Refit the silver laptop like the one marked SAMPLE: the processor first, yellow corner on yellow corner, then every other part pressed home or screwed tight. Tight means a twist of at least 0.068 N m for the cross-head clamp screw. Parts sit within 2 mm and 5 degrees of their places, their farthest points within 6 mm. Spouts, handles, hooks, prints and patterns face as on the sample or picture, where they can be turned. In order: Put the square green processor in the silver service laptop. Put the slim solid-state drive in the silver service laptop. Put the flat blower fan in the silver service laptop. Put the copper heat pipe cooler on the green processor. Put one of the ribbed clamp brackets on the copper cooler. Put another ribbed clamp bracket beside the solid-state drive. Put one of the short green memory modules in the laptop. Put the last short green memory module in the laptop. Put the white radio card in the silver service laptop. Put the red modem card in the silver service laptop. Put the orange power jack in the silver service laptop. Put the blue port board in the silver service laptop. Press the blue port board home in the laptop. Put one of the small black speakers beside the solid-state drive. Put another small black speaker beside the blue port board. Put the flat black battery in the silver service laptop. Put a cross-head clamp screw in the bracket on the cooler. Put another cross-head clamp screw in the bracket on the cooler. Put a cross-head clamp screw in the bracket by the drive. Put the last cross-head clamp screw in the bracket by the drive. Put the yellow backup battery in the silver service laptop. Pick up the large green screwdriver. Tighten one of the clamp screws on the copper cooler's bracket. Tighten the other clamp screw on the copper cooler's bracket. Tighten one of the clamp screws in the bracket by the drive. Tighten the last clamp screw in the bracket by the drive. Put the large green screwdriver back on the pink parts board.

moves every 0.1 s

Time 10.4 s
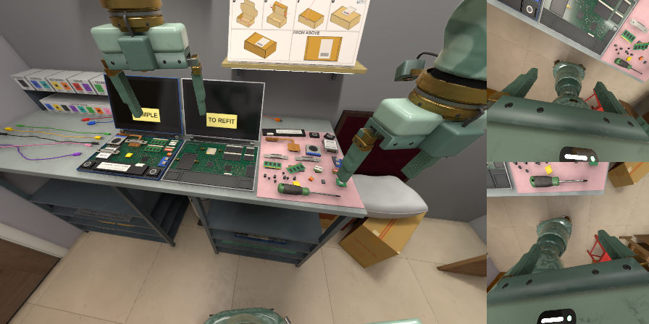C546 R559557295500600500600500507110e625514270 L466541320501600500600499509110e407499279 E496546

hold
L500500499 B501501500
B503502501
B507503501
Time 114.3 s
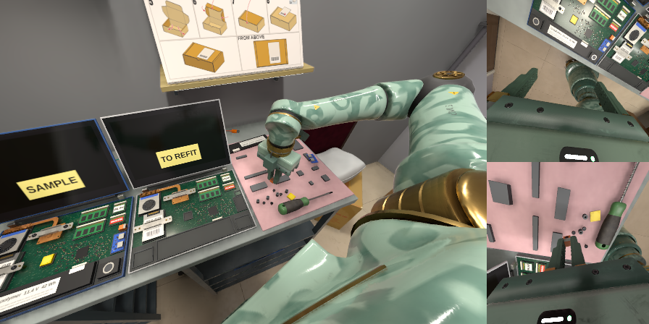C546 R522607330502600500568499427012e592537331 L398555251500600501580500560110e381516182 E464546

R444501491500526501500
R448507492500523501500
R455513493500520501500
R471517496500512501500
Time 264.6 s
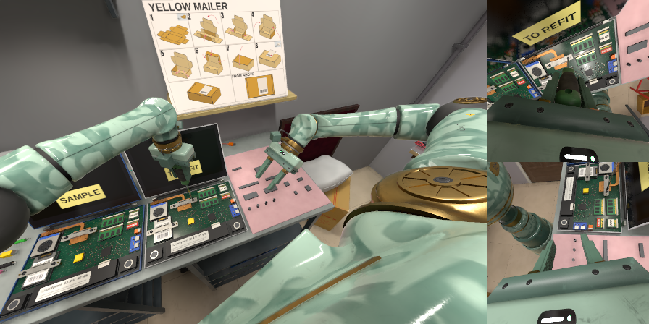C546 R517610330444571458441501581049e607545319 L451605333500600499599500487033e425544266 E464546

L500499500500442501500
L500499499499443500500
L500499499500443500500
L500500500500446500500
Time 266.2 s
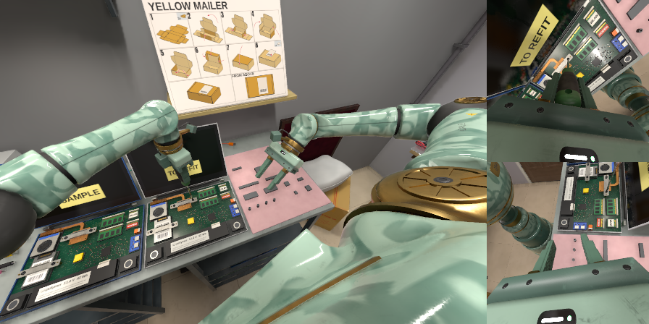C546 R517610330443571458441501581049e607545319 L451607333499600499567500426033e425547266 E464546

L500501499501558499500
L499501500500558499500
L500501500500557500500
L500501500501557500500
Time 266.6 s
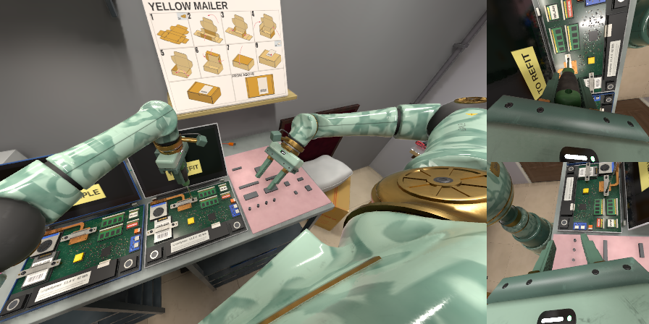C546 R517610330443571458441501581049e607545319 L451607333499600500487500401033e424552266 E464546

L500501499500557499500e499506498
L499501500500558499500
L500501500500558500500
L500500499501557500500
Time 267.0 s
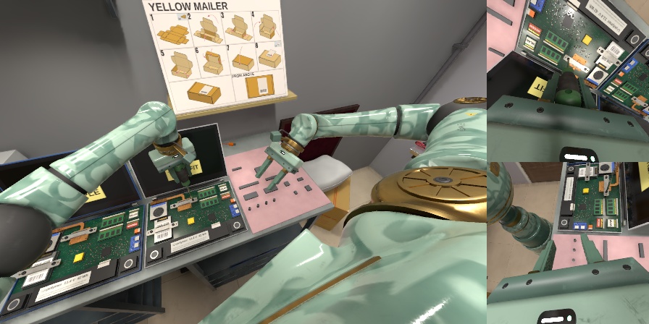C546 R517610330444571458441501581049e607545319 L451607333501600501416501446033e425555265 E464546

L500500499501558499500
L499500500500558499500
L500500500500557500500
L500500499501553500500
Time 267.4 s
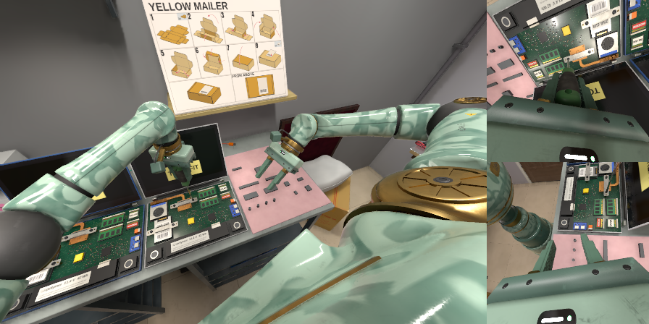C546 R517610330444571458441501581049e607545319 L451607333502600501405502530033e426558265 E464546

L500500499501533500500
L500500500500512500500
L500500500
hold
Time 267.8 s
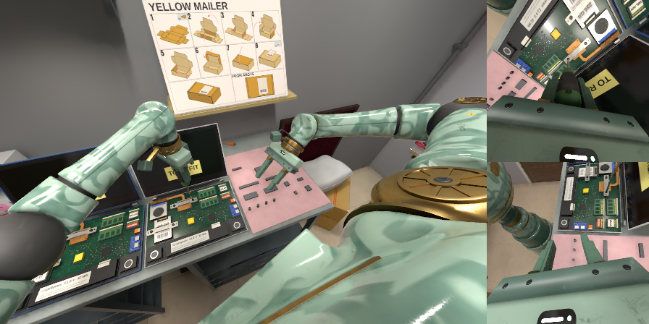C546 R517610330443571458441501581049e607545319 L451607333502600501418501557033e426559265 E464546

hold
L500497499
L500494499500497500500
L500494500500477500500
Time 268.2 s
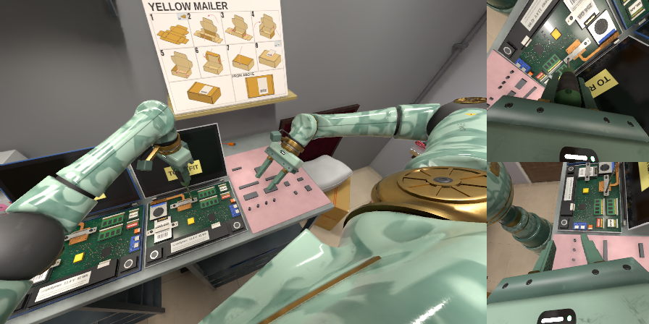C546 R517610330444571458441501581049e607545319 L451606333502600501417501556033e426559265 E464546

L500497500500455500500e496491501
L500499500500445500500
L499499500500443501500
L500499499500443501500
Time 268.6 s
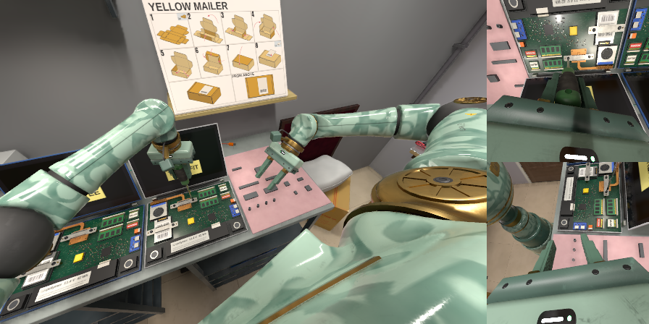C546 R517610330444571458441501581049e607545319 L451605333501600502401501483033e424555265 E464546

L500499499500442500500
L500499500500442500500
L500499500499442500500
L500499499499443500500e500488502
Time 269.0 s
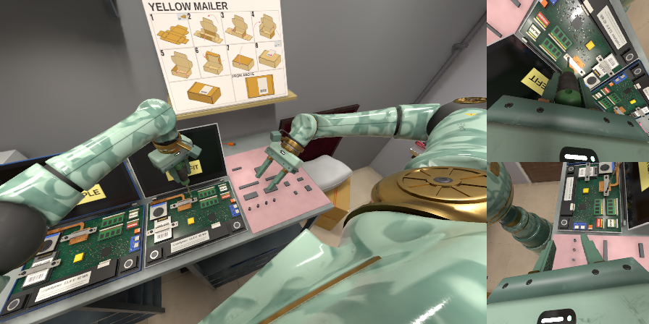C546 R517610330444571458441501581049e607545319 L451605333500600501450501413033e424552265 E464546

L500499499500443500500
L500499499500443501500
L500499499500443501500
L500499500500443500500
